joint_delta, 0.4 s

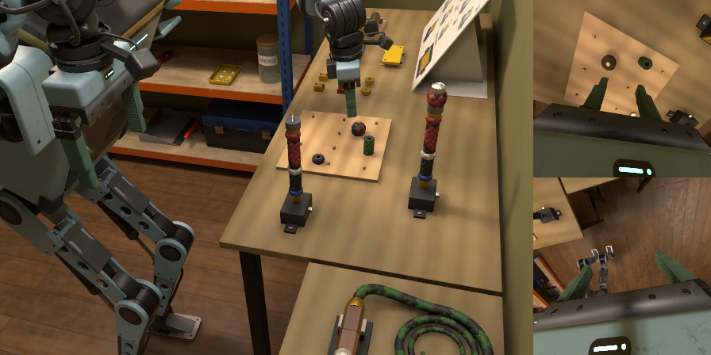R joints 26 126 27 106 131 -98 29, 382 -387 368, 0 0 -100, 0 -100 0, 110. L joints 140 31 -121 89 -76 69 64, 584 197 110, 10 1 -99, 21 -98 1, 50. Torso joints 380. Base. Camera 750 -844 741, -27 74 -62, 95 29 -7

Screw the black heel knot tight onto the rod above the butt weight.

L440507493414532508498500
